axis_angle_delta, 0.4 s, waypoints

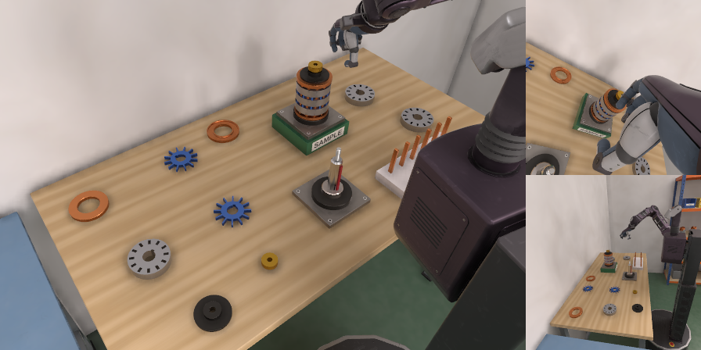R 455 -6 405, 2 7 -100, 100 -6 1, 30, tips 13 10 93, 13 68 92, 5 37 63, -9 34 56, -18 33 50. Base. Camera -220 467 891, 64 -28 -72, -40 -92 0

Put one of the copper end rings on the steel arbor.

position: 8.5 0.3 -5.6; rotation: 0.77 -0.26 -0.59 8.1; gripper: 2.7; thumb: 0.0 0.3 -0.2; index: 0.0 -0.1 -0.1; middle: 0.0 0.0 0.0; ring: 0.0 0.0 -0.1; little: 0.0 0.0 0.0
